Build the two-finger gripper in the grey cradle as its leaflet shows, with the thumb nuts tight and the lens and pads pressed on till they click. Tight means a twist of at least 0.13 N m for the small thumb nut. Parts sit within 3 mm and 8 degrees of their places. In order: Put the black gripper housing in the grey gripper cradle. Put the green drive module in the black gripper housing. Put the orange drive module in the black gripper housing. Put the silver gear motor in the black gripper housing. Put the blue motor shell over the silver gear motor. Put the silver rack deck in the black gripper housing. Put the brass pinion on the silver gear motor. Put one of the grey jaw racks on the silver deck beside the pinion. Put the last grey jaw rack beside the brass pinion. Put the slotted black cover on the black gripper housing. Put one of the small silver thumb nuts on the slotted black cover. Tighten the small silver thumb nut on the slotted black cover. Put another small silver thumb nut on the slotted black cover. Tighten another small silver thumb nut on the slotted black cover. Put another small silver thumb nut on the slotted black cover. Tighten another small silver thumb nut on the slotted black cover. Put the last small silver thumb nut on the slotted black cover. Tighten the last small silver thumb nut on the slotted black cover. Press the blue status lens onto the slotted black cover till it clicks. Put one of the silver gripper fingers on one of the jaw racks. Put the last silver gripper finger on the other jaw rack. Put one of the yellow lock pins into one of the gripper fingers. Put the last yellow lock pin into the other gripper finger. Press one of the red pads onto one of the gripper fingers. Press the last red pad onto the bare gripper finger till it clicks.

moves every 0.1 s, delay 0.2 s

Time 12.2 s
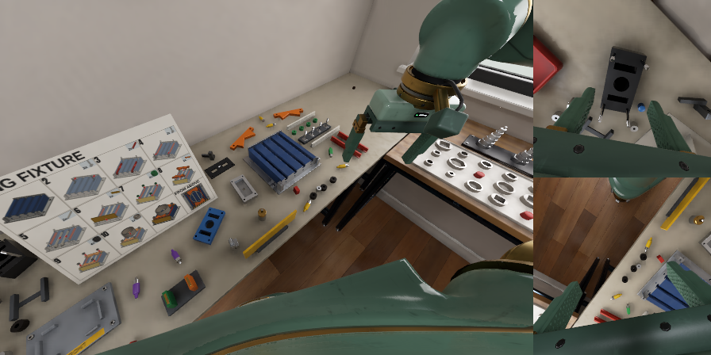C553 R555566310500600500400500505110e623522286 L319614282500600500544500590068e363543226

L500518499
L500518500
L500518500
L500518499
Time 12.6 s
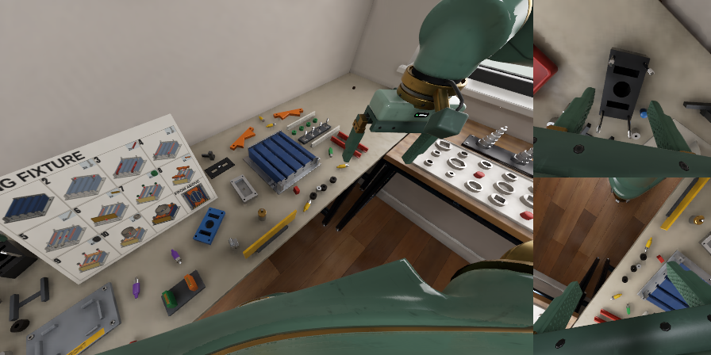C553 R555566310500600500400500505110e623522286 L319620282500600500545500589068e364545227

L500518499
L500518500500500500500
L500517500
L501516500
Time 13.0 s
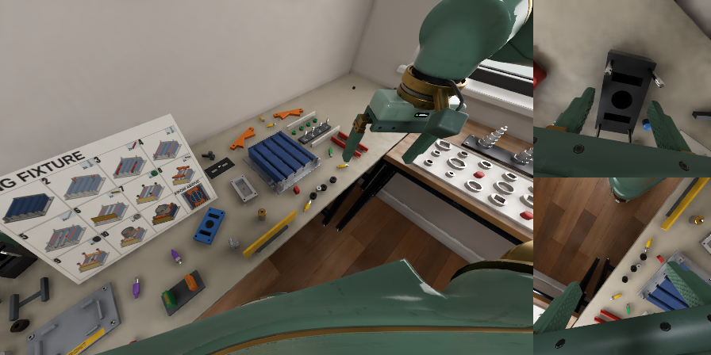C553 R555566310500600500400500505110e623522286 L319629282500600500545500589068e365549230

L500509499
hold
hold
L500499500500500500460
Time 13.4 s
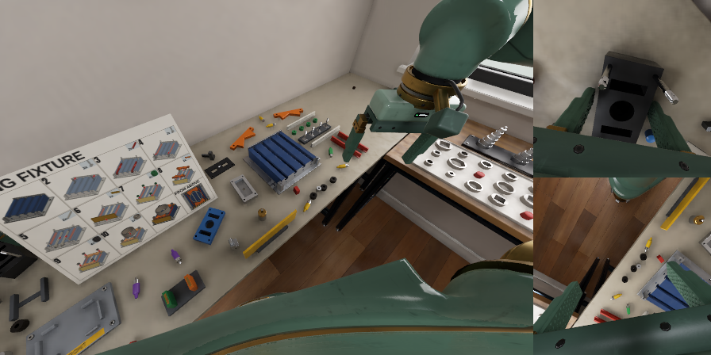C553 R555566310500600500400500505110e623522286 L319634281500600500545500589068e366552233

L500500500500500500460
L500500500500500500460
L500500500500500500490
L500500500500500500490
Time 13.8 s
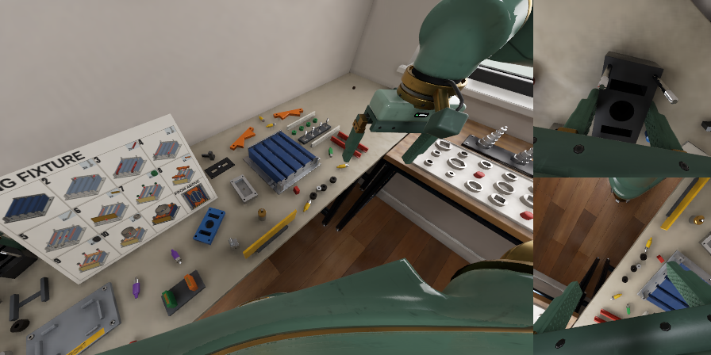C553 R555566310500600500400500505110e623522286 L319634282500600500545500589056e366552233

L500500500500500500490
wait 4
L502485499500499500500
L504468498
L509454493500496500500
L516447489500494500500
L522447487500493500500
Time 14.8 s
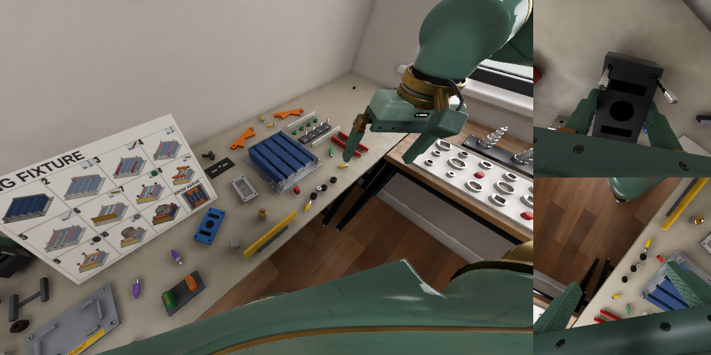C553 R555565310500600500400500505110e623522286 L320628281500600500544500590056e365549229

L528452486500492499500
L536459485500491499500
L543465485500490500500
L548472487499490499500
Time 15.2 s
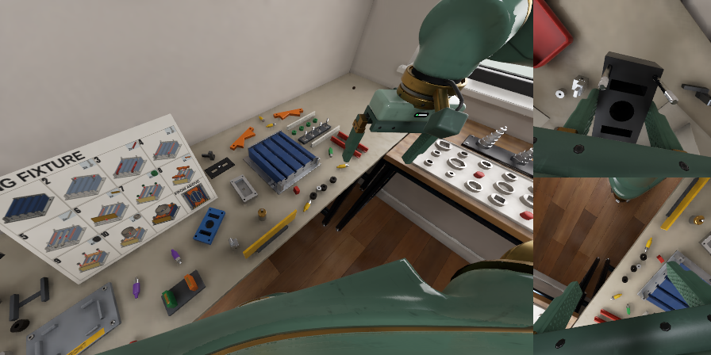C553 R555566310500600500400500505110e623522286 L329607276499600500534500594056e363540212

L551477489499491499500
L552480492500491499500
L553481496500491499500
L553483505499490499500
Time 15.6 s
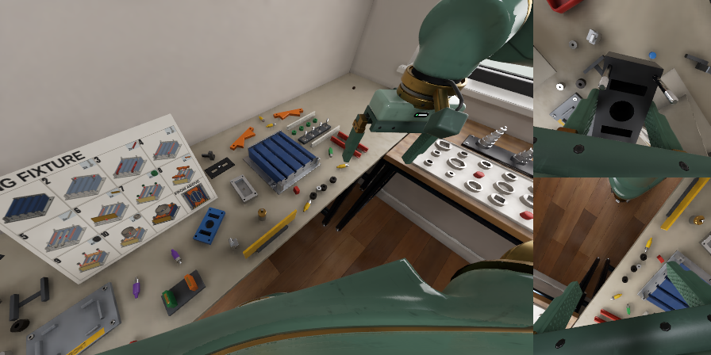C553 R555566310500600500400500505110e623522286 L349595270499600500520500598056e364537199

L551486515499490500500
L548489524500491500500
L546491530500492499500
Re499500500 L546493532500494499500e496501546
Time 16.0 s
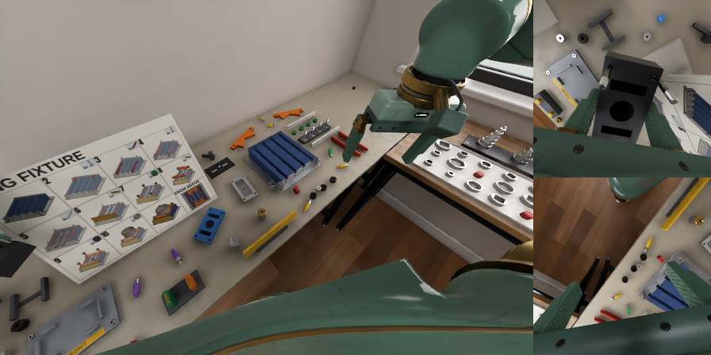C553 R555565310500600500400500505110e623522286 L371589272499600500505500600056e364536200

L545496533e499498549
L544498533501499500500e503498551
L545500533e507499552
L543500533e511499552
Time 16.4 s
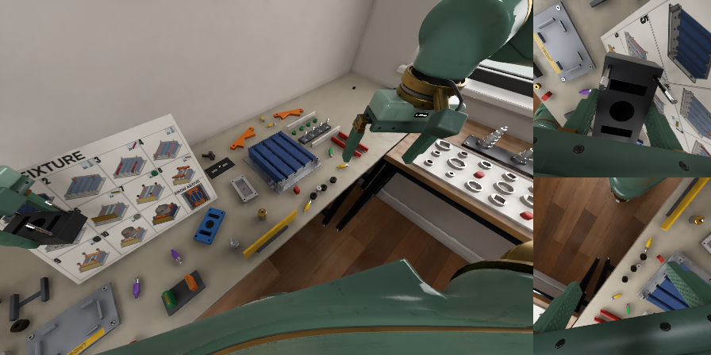C553 R555566310500600500400500505110e623522286 L391586286500600499496500600056e363537220

L541500531e514499549
L535500525e513500539
L526499518e512499529
L514499509e506499514
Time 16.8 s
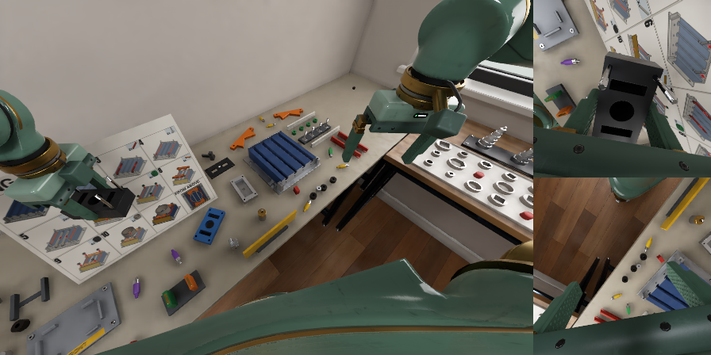C553 R555566310500600500400500505110e623522286 L408587299499600499496501600056e367537242

hold
L500498500
hold
hold
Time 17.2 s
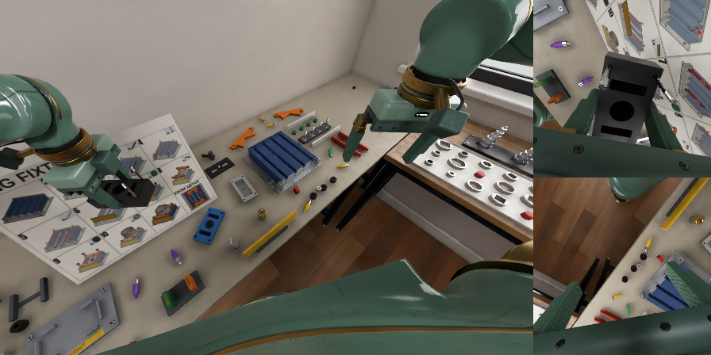C553 R555565310500600500400500505110e623522286 L417587305500600500496500600056e370536250

B496501508
B488504523
B480506538
B473508550
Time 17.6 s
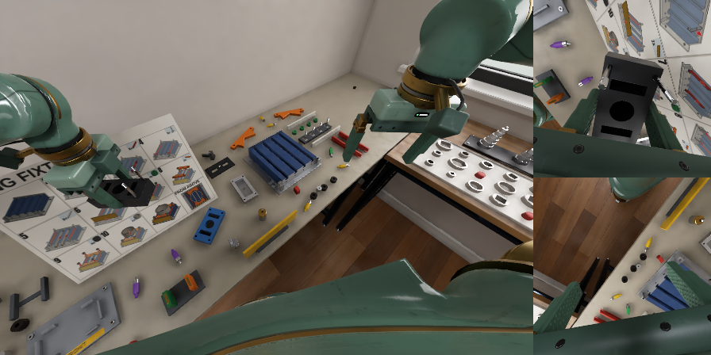C553 R555566310500600499400500505110e623522285 L417587305500600500496500600056e370536249

B468509560
B465510567
B463510570
B463510569
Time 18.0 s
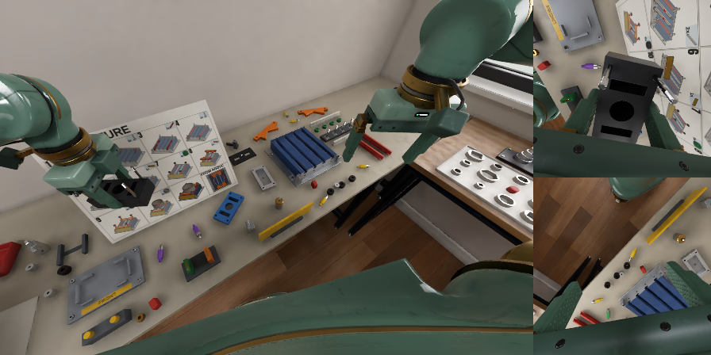C553 R555565310500600500400500505110e623522286 L417587305500600500496500600056e370536250

B466510563
B471508553
B478506541
B486505527
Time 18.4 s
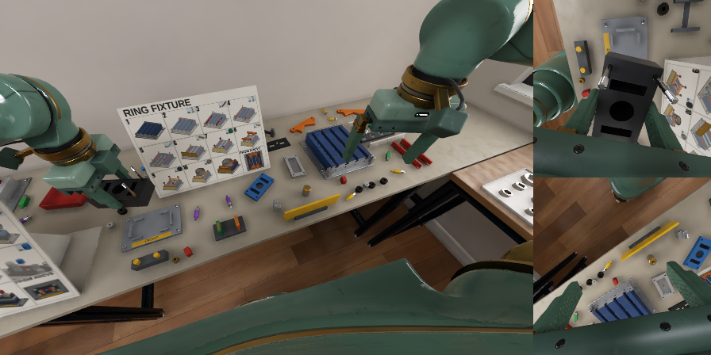C553 R555565310500600500400500505110e623522287 L417587306500600500496500600056e371536250

B494502512
hold
hold
hold
